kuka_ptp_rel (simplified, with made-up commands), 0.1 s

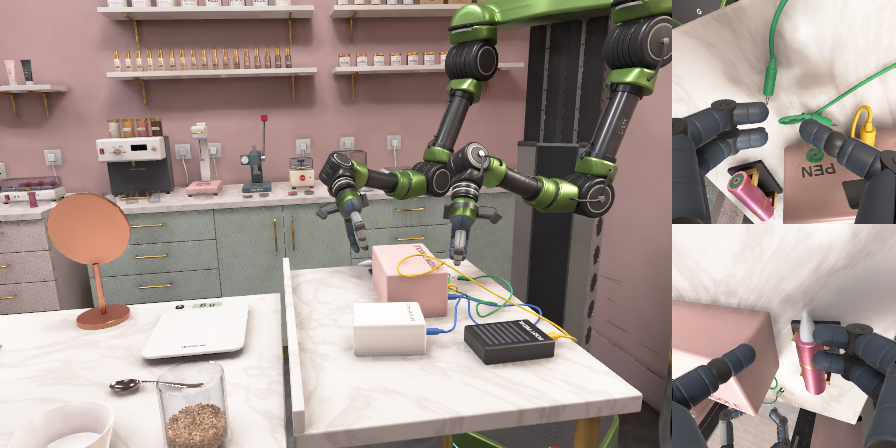R joints 14 20 86 59 -82 126, 636 -199 70, 8 42 -91, -63 -68 -37, 44, tips 0 -31 130, 12 30 131, -12 30 131. L joints -33 13 101 -32 -89 -124, 527 -8 49, 3 -7 -100, 88 47 -1, 23, tips 0 21 130, 12 -20 131, -12 -20 131. Torso joints 664. Base. Camera 1457 500 401, -70 -67 -24, -69 73 -3

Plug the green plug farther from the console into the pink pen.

R: PTP_REL {A1 -0.54, A2 -1.49, A3 1.64, A4 0.23, A5 -1.17, A6 -0.45}
R: GRIP(44.0)
L: PTP_REL {A1 -0.06, A2 -0.53, A3 0.32, A4 0.59, A5 0.06, A6 -1.90}
L: GRIP(23.6)
